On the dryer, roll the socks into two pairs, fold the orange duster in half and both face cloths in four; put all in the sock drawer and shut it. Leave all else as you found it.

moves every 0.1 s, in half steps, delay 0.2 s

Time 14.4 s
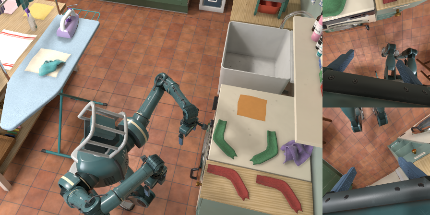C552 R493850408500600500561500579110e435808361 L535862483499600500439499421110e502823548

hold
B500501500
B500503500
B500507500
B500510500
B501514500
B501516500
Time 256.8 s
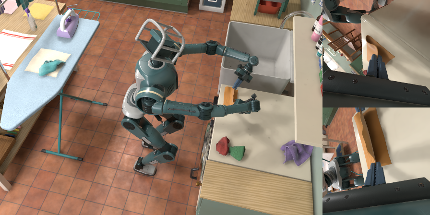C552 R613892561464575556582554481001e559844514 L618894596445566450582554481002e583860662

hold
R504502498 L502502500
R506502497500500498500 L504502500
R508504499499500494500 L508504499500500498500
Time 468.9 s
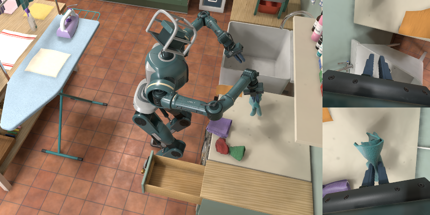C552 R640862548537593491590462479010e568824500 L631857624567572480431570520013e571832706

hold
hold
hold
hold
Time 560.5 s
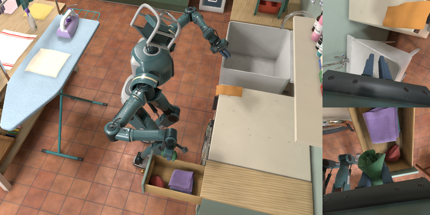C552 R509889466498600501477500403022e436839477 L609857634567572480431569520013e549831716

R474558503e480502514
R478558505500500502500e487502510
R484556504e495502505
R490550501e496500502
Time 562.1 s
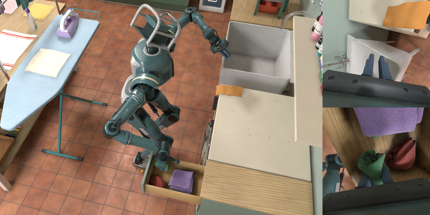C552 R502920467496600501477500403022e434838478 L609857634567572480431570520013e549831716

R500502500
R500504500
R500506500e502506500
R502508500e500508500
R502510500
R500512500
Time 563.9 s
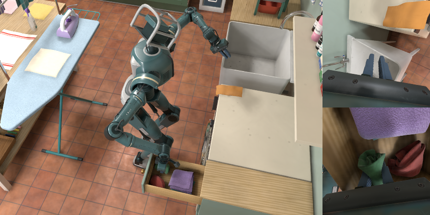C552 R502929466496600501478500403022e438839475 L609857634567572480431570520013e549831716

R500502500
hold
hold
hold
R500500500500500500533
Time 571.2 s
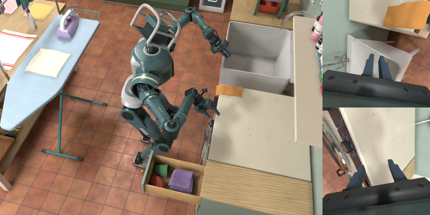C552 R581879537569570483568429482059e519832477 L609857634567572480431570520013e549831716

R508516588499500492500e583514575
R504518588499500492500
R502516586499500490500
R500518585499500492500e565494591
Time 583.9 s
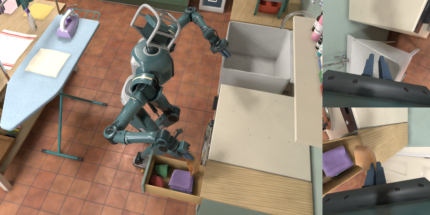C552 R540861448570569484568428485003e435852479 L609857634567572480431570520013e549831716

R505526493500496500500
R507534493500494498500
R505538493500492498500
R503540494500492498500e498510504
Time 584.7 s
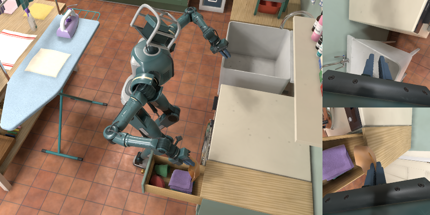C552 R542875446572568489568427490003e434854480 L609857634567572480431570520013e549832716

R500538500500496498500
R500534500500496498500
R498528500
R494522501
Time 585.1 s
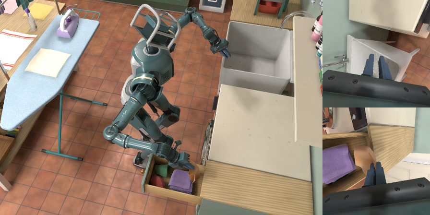C552 R543883446574567491567426492003e434854481 L609857634567572480431570520013e549832716

R486518502500502502500
R480516504e488512514
R478514505500504502500
R478514505500504502500
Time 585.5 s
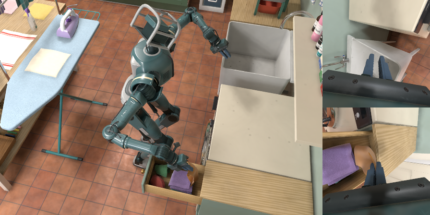C552 R540887446573568491567426492003e432856483 L609857634567572480431570520013e549832716

R480516504500504504500
R480516504500502504500
R483516506500502504500
R482516504500502504500
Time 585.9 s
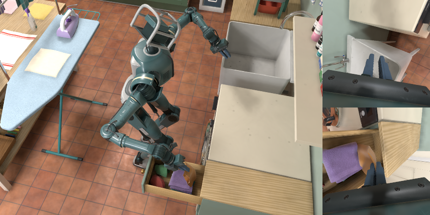C552 R536890447571569489568428490003e428856486 L609857634567572480431570520013e549832716

R482516504500504504500
R482516504500504504500e489508513
R482516504
R484514504500502502500
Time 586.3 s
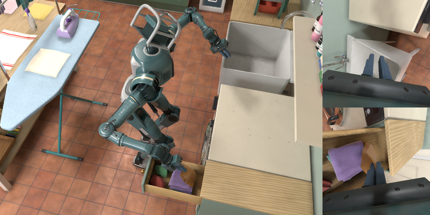C552 R532894448569571488570430488003e426857488 L609857634567572480431570520013e549832716

R488510503500502502500
R490508503500502502500
hold
hold
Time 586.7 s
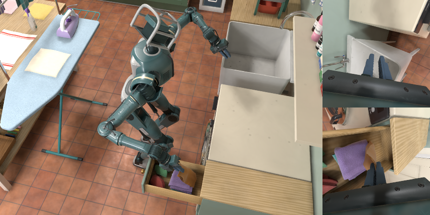C552 R529896448568572487571430487003e424858490 L609857634567572480431570520013e549832716

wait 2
R498502500500500502500
R494504501
R492506501500502502500
R492508501502502502500
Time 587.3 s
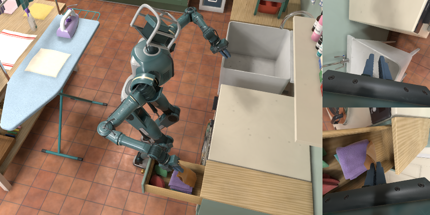C552 R528897449568572487571431486003e424857490 L609857634567572480431570520013e549832716

R492508503502500504500
R490508503500500504500
R490508503500500504500
R490508501
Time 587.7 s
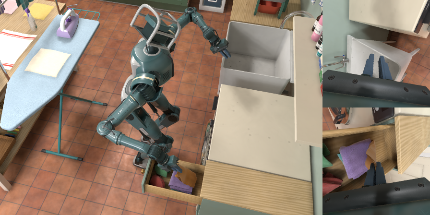C552 R527898449566574487572433485003e423857491 L609857634567572480431570520013e549831716

R492510501500500504500
R492510501
R492508503500502504500
R490508503
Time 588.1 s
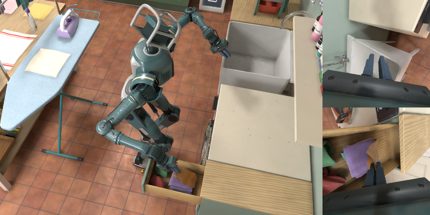C552 R525900449564575487574434485003e422857492 L609857634567572480431570520013e549831716

R490510503500500504500e497506506
R492510501
R492510501500500504500
R492510503500502504500
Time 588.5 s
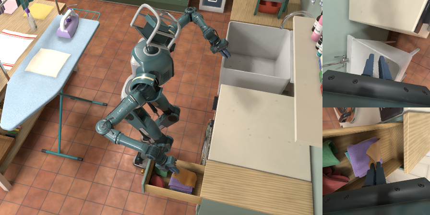C552 R523902450563577487575436485003e422857493 L609857634567572480431570520013e549831716

R492510503
R492508501502500504500
R492510501
R492510501500502504500
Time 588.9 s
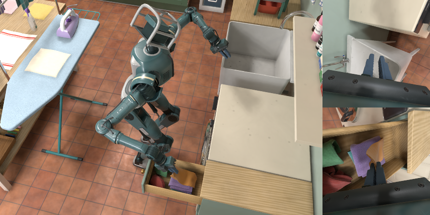C552 R521904450561578487577438483003e421857493 L609857634567572480431570520013e549831716

R492510501
R492508503500500504500
R492510503
R494510503500500504500
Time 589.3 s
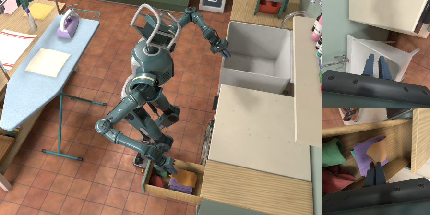C552 R520906450559580487578440483003e421856493 L609857634567572480431570520013e549831716

R494512501
R494510501500502504500
R492510501
R494510503502500504500
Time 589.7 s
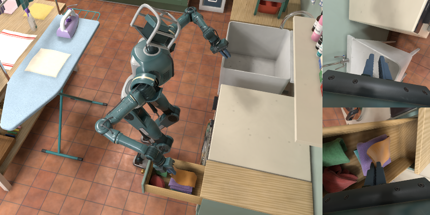C552 R518909451557581487579441482003e421856493 L609857634567572480431570520013e549831716

R494510503502500504500e500508502
R494510501500500504500e500506502
R494512501500500504500
R494512501500500504500
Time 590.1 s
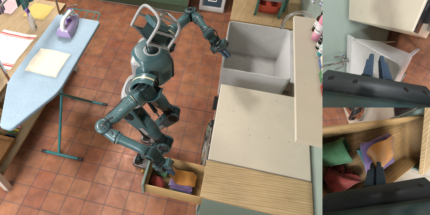C552 R517911451555583487580444481003e421856494 L609857634567572480431569520013e549831716

R494512503500500504500
R494510503500500504500
R494510501500500504500
R496510500
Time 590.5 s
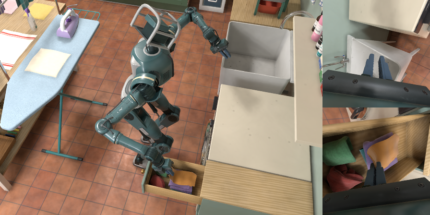C552 R516913452553584488582446481003e421856493 L609857634567572480431570520013e549831716

R496508500502500502500
hold
R500500500500500502500
hold
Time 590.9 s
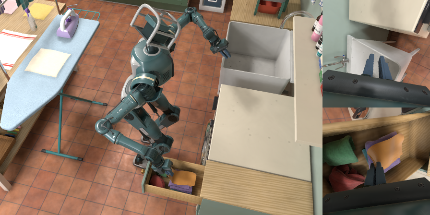C552 R515915452552585489583447481003e421855493 L609857634567572480431570520013e549831716

R500500500
hold
hold
R500500500500500500526
hold
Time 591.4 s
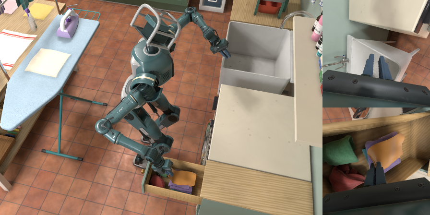C552 R515915452551585488583447481003e421855493 L609857634567572480431570520013e549831716

hold
hold
hold
hold
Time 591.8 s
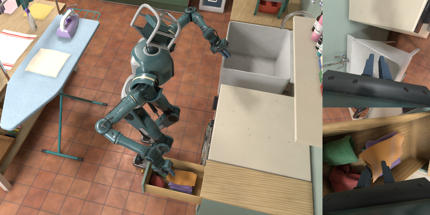C552 R515915452551585488583447481029e421855493 L609857634567572480431570520013e549831716

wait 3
R498498500
R498494500
R496492500500500502500
R494488501
R492484501500500504500
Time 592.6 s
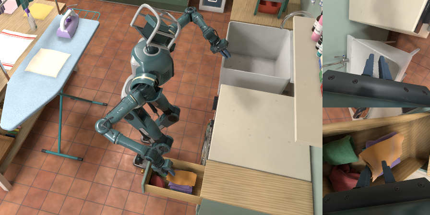C552 R515914452551585488583448481029e421855493 L609857634567572480431570520013e549831716

R490480503501502506500
R490476503501500508500e500494498
R490474503503500508500
R488472501503500508500
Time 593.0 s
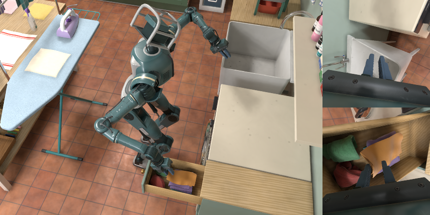C552 R513910452547587489585451480029e420853493 L609857634567572480431570520013e549831716

R486470502501500508500
R484468504501500508500
R482466504503500508500
R480466504503500508500e496492502
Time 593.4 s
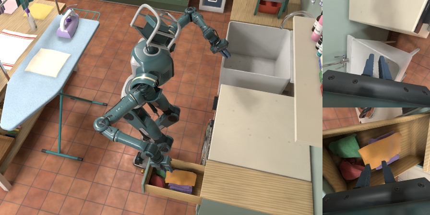C552 R510903453542590490588456480029e419850493 L609857634567572480431570520013e549832716

R482468504503500508500e496496502
R484474504501500506500e498496502
R488482503500500504500e498496502
R494492501
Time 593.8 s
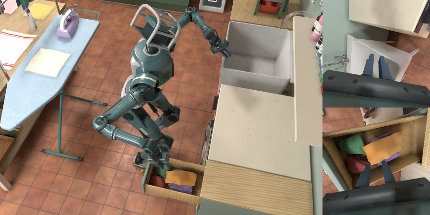C552 R506896454538592491590461479029e418849493 L609857634567572480431570520013e549832716

hold
hold
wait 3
R490498499500500504471
R478494499501500506500
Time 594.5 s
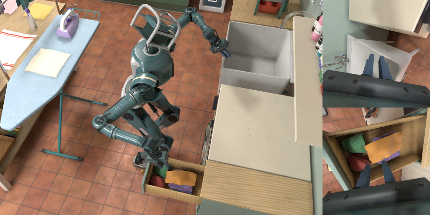C552 R505895454537593491590462479029e418849494 L609857634567572480431570520013e549832716

R463492496503500508500
R453494497503500510500
R445494496503502512500e484496520
R439496495501500512500e484494522
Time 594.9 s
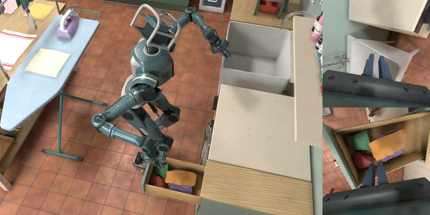C552 R498894453532595493592467479000e416847496 L609857634567572480431570520013e549832716

R437500493503500512500e484496522
R435504494503500512500
R435510492501500512500
R435516492501500510500
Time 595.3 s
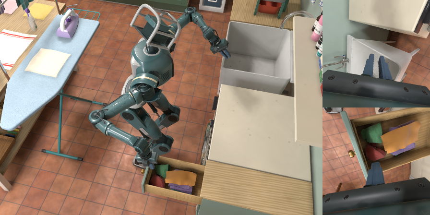C552 R485894452524597495594476478000e412846501 L609857634567572480431569520013e549832716

R447520494503500508500e488498520
R461524497503500508500e493504513
R476532501501500506500
R486538502
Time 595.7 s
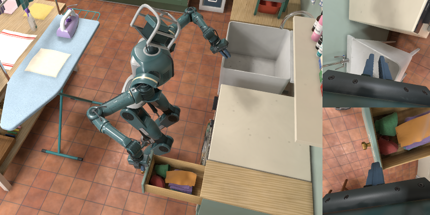C552 R474898451518598496596482478000e409845505 L609857634567572480431570520013e549831716

R492542501
R496542500e498496500
R500538502500500498500e500494498
R502530502e500492498
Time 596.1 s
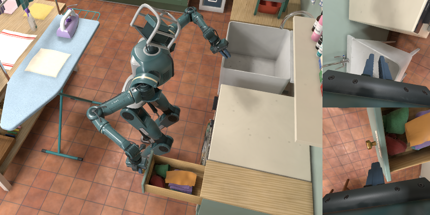C552 R471907451517599496596483478000e409845506 L609857634567572480431570520013e549832716

R506522499500500496500e502492496
R508520497500500496500e501490494
R508514497e501484492
R506508499500500498500e501486494
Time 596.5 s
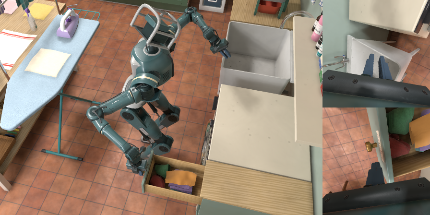C552 R472912451519598496596481478000e409843505 L609857634567572480431569520013e549832716

Re500490498
hold
hold
hold
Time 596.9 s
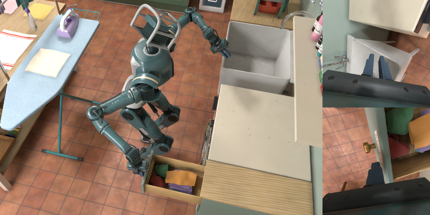C552 R473913451520598496595480478000e410841504 L609857634567572480431570520013e549832716

R502500500
R504502498498500498500e502488496
R506502497498500496500e502484496
R508500499500500496500e503486494
R512502497500500496500e503494494
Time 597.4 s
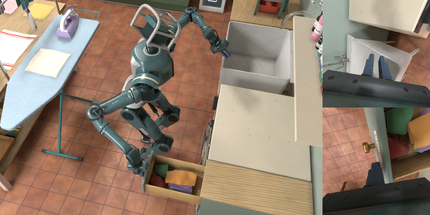C552 R474914450521598495595478478000e410839504 L609857634567572480431570520013e549831716

R516502496500500496500
R521502493497500494500
R525502493497498492500
R529502493497498492500
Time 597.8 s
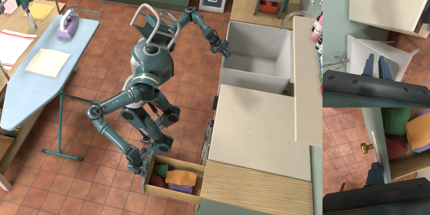C552 R476914450523597494594476478000e410839502 L609857634567572480431570520013e549831716

R533502492499500492500
R537504492499500492500
R541504489497500492500
R541504489497500492500
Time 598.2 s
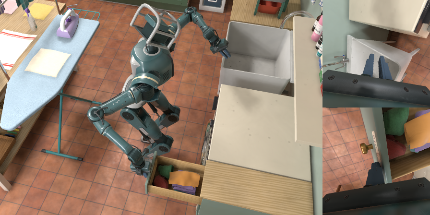C552 R481914448528596493593472478000e412840500 L609857634567572480431570520013e549831716

R545504489497500492500e514520482
R547504488499500490500e514520482
R551504488499500488500e514516482
R553504488497498488500e520512478
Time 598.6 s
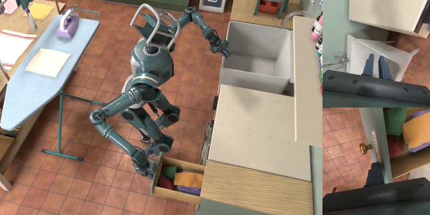C552 R489914447532594492592467478000e415842497 L609857634567572480431570520013e549832716

R555504487497498490500e521512475
R555504487499500490500e521510475
R557504487499500488500e523512475
R557504487497500488500e525512475
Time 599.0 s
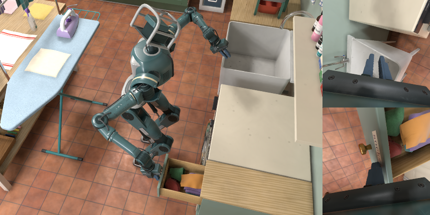C552 R499914444539592491589460479000e418845492 L609857634567572480431570520013e549832716

R557504487497500490500e527514475
R557504487499500490500
R557504487499498488500
R555504489497498490500
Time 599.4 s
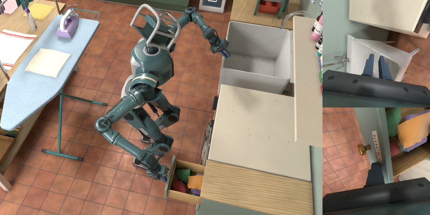C552 R510914442545589489586453480000e423847487 L609857634567572480431570520013e549832716

R555506489497500490500
R557506489499500490500
R555506489499498490500e533508476
R555504489499498490500e533504476
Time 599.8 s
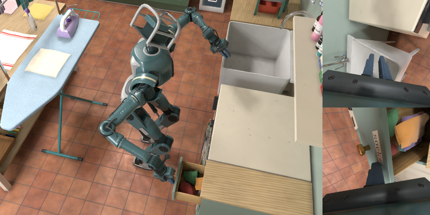C552 R520914439551585487583447481000e429847482 L609857634567572480431570520013e549832716

R555504489499500492500e535504476
R555504489499500492500e535498476
R553504490499498490500e539488473
R549504490499498490500e539478473
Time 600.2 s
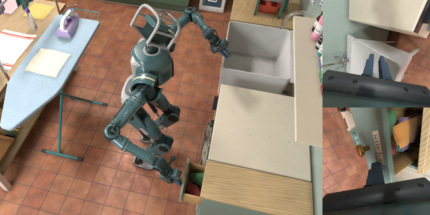C552 R531914437556582486579442481000e436847478 L608857634567572480431570520013e549832716

R547504490497498492500e541474473
R545504491497500492500e541474475
R541504493499500494500e538480479
R538504494499500494500e536480482
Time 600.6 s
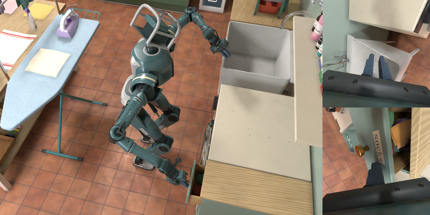C552 R539914435561578485576437483000e443843473 L609857634567572480431570520013e549832716

R538504494e540480481
R536504494500498496500e538486483
R532504494500498496500e529490489
R524504497e523494491
